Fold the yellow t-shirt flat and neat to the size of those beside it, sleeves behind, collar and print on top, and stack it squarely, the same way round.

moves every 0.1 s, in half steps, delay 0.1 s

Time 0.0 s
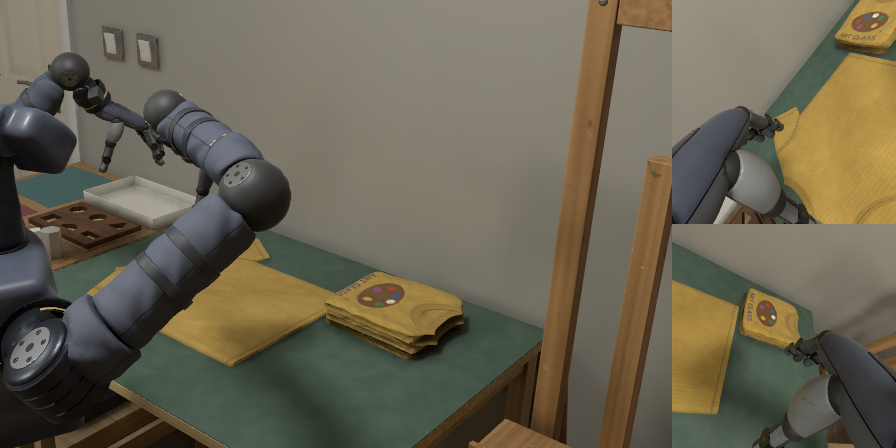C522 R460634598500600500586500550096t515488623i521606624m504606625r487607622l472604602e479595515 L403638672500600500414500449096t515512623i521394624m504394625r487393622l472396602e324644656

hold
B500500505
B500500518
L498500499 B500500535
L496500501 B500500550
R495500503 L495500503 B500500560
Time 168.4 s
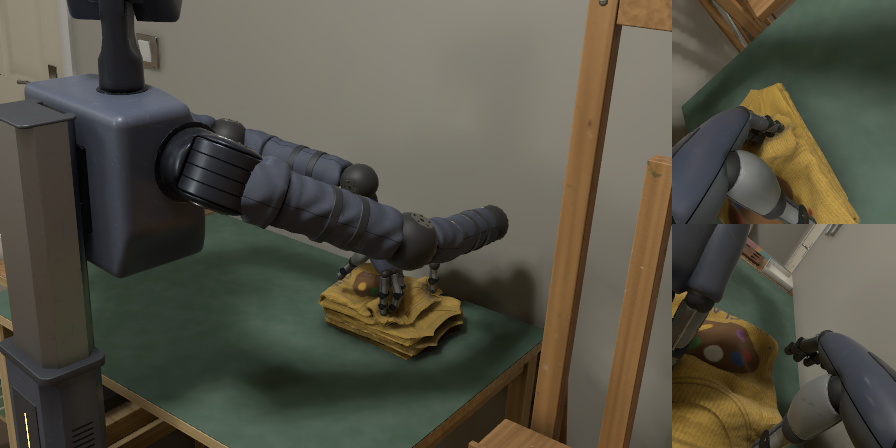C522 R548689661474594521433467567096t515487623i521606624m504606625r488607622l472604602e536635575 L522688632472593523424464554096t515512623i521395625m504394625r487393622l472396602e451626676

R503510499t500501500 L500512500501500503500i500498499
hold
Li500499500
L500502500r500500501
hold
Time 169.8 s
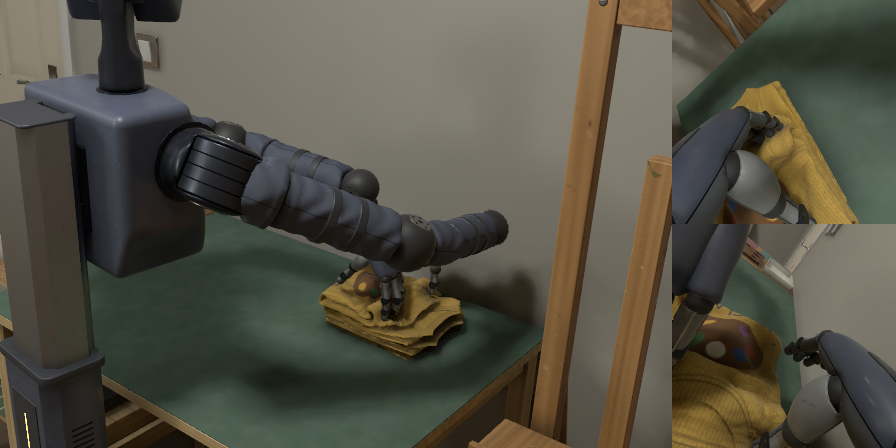C522 R549691661474594521433467566096t515489623i521606624m504606625r488607622l472604602e536636575 L522690632472593524424463554096t515512623i521394624m504393625r487393622l472396602e451627675

R503502497 L503500497
R506500496e504494499 L506502496r500500499
R506500496 L506502496i500501500
R506500496t500501501 L506502496m500500501
R506502496 L506500496r500499500
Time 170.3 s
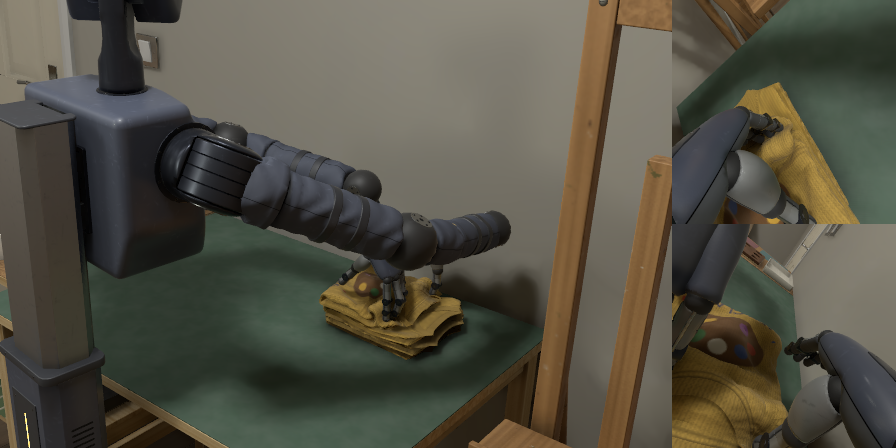C522 R550691660474594521433467566096t515492623i521606624m504606625r488607622l472604602e536635575 L524690631471593524424463554096t515512623i520395624m504393625r487394621l472396602e452627673

R506502496 L506500496i501500500m500501500
R505502497 L506500496i501502500r501499500
R506500496 L506502496i501503501
R506500496 L506502496i500503501
R506500496t500499499 L504500495i500503501m500499500
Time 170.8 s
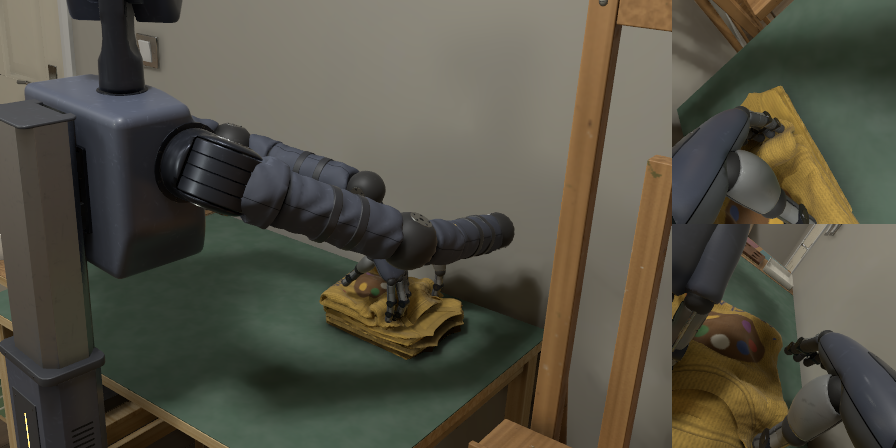C522 R552691659474594521433467566096t516493624i521606624m504606625r488607622l472604602e536635575 L525690630471593524424463554096t515512623i521398625m504394625r488393621l472396602e453627671

R505500497 L504500495i500504501r499500500
R506502496 L506500496
R506502496 L506502496i500503501
R506500496 L506502496
R506500496 L506500496
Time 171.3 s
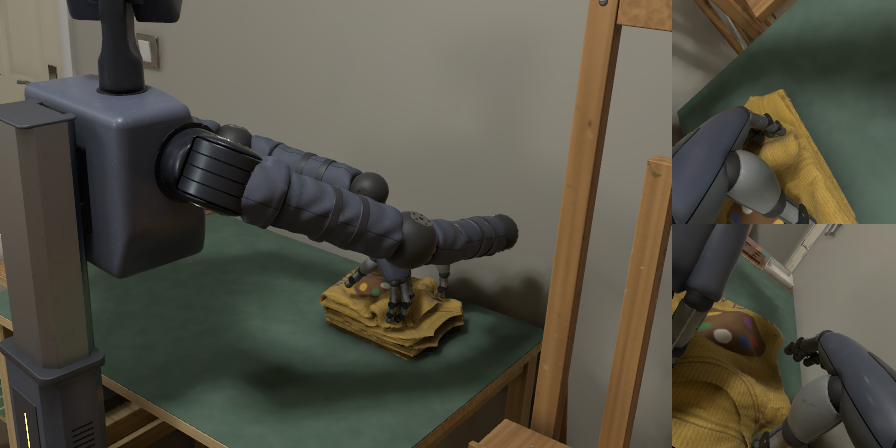C522 R553691657474594521433466566096t516492623i521606624m504606625r488607622l472604602e536635576 L527691628471593524424463554096t515512623i521403626m504394625r487393621l472396602e454627669

R506500496 L506500496i499501500
R505500497t500497500 L506500496
R505500497t500496500 L506500496
R506500496 L506500496i500499500
Rt500498500 Li501494499
